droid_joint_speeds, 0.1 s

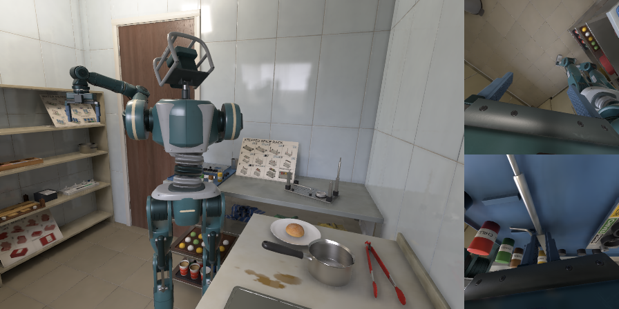R joints 70 -4 -101 30 86 -99 -24, 494 -109 37, -39 -35 -86, 84 -51 -17, 15. L joints 110 0 58 122 55 104 48, 154 472 425, 0 0 -100, 0 -100 0, 110. Torso joints 479. Base. Camera -1057 7 519, 96 -20 -22, -20 -98 3

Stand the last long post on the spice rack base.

[0.36, 0.44, -0.21, 0.89, 0.34, -0.08, 0.52, 1.00, -0.01, 0.00, 0.01, 0.01, 0.01, -0.01, 0.00, 0.00, 0.004, 0.000, 0.000, 0.00]
